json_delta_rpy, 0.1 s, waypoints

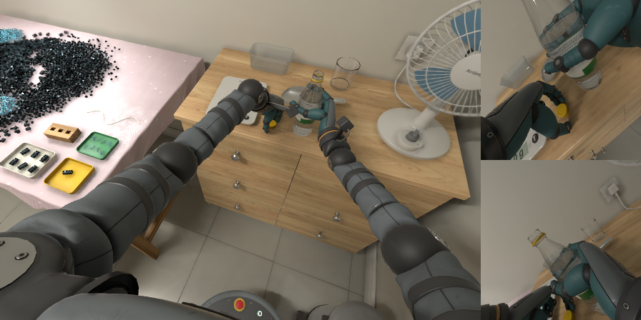R 671 43 117, 40 91 -9, 91 -39 14, 46, tips 15 20 124, 21 97 125, 4 66 125, -12 69 122, -28 93 108. L 643 109 15, 2 -3 -100, -98 21 -3, 43, tips 15 -18 124, 24 -76 125, 6 -76 125, -10 -40 66, -22 -39 59. Camera 124 25 561, 53 20 -82, 34 -94 0

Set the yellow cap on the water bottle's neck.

{"right": {"position": {"x": -0.2, "y": -0.2, "z": 0.7}, "rotation": {"roll": -0.6, "pitch": 0.2, "yaw": 0.2}, "grip": 0.45, "thumb": {"thumb_x": 0.0, "thumb_y": 2.3, "thumb_z": 0.0}, "index": {"index_x": 0.0, "index_y": 0.2, "index_z": 0.0}, "middle": {"middle_x": 0.0, "middle_y": -3.4, "middle_z": 0.0}, "ring": {"ring_x": 0.0, "ring_y": 0.5, "ring_z": -0.1}, "little": {"little_x": 0.1, "little_y": 0.1, "little_z": 0.4}}, "left": {"position": {"x": 0.5, "y": 0.0, "z": 0.0}, "rotation": {"roll": 0.1, "pitch": 0.0, "yaw": 0.0}, "thumb": {"thumb_x": 0.0, "thumb_y": 0.2, "thumb_z": 0.1}, "index": {"index_x": 0.0, "index_y": -0.2, "index_z": 0.0}, "middle": {"middle_x": 0.7, "middle_y": -0.2, "middle_z": 0.5}, "ring": {"ring_x": -0.1, "ring_y": -0.2, "ring_z": 0.6}, "little": {"little_x": 0.9, "little_y": 0.6, "little_z": -0.3}}}
